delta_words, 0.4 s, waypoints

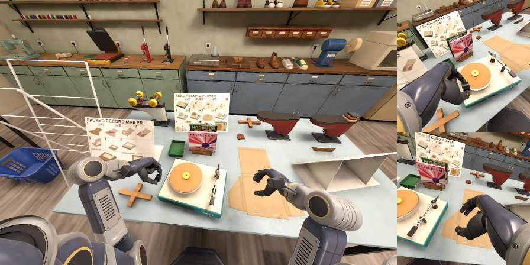R 225 501 231, -39 91 12, 30 0 96, 38, tips 15 20 125, 24 73 126, 6 73 126, -10 40 66, -22 39 59. L -168 498 264, 40 91 -14, -31 -1 -95, 9, tips 15 -31 124, 15 -65 125, 7 -45 63, -10 -43 55, -22 -42 50. Base. Camera 737, 0 69 73, 100 0 0

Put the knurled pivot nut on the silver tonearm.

R left 2 tipaway 0t500500500i500499500m500500500r500500500l500500500 L left 1 away 1 tipaway 0 close 9t502482494i503517494m500500501r500500500l501500500 B482588500
